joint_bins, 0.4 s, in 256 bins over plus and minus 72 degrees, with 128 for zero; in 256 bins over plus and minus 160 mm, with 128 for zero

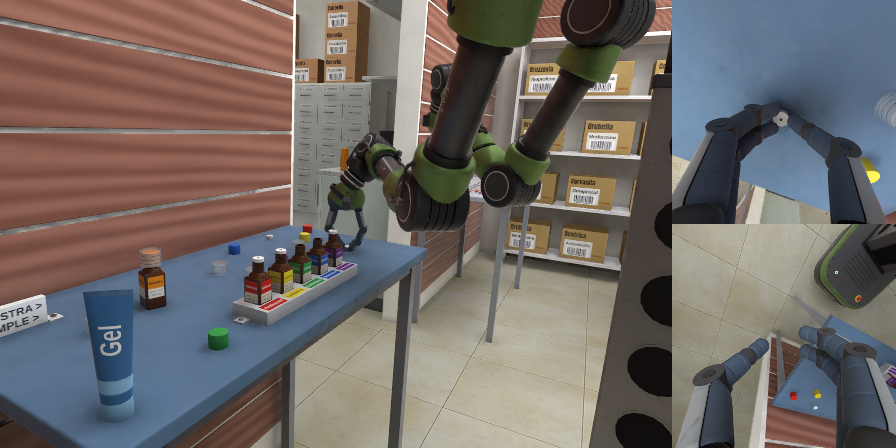R joints 17 20 124 -17 -111 -163, 501 -376 998, -5 5 -100, -70 71 7, 33, tips 0 -25 146, 12 24 146, -12 24 146. L joints -36 21 85 -36 -93 -114, 542 -46 807, -4 -3 -100, 81 59 -5, 8, tips 0 12 145, 12 -13 146, -12 -13 146. Torso joints 568. Base. Camera -155 765 1091, 66 -72 -22, -73 -68 4

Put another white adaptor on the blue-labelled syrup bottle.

128 128 128 128 128 128 67 128 128 128 128 128 128 128 128 128 131 125 145 129 117 118 0 128 127 128 128 129 128 128 128 128 128 128 128 128
